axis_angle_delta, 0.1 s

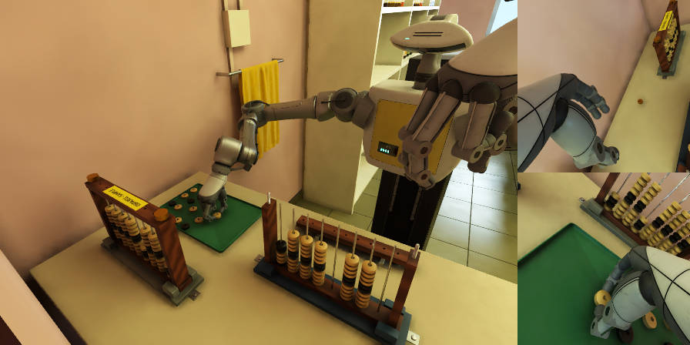R 637 -379 9, 0 0 -100, 99 16 0, 10, tips 17 32 122, 18 69 123, 7 47 76, -11 44 67. L 702 209 433, 0 0 -100, -87 50 0, 54, tips 13 -16 134, 26 -86 135, 6 -86 135, -11 -44 71. Base. Camera 1015 250 577, -59 -64 -49, -71 70 -6

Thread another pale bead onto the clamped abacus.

right position: 0.1 0.8 2.5; rotation: -0.98 0.01 0.18 0.1; gripper: 0.0; thumb: 0.0 0.4 0.0; index: 0.1 -0.4 -0.1; middle: 0.0 0.0 -0.3; ring: 0.0 0.0 -0.2
left position: 0.0 0.0 0.0; thumb: 0.0 0.1 0.0; index: 0.0 0.0 0.0; middle: 0.0 0.0 0.0; ring: 0.0 0.0 0.0
base: 0.0 0.0 0.0
